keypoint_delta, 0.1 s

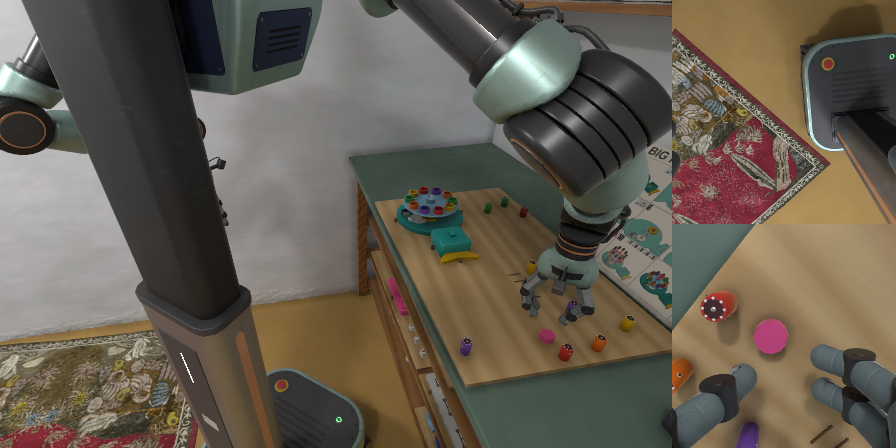R 387 536 495, 0 100 0, -81 0 58, 33, tips 0 -26 146, 12 24 146, -12 25 146. L -373 497 863, 0 100 0, 75 0 -66, 126, tips 0 75 145, 12 -74 147, -12 -74 147. Base. Camera 608, -2 54 84, 100 4 0

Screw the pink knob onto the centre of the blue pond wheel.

R503504487497500503504500498t500500500i500500500m500500500 L500500500 B500500500
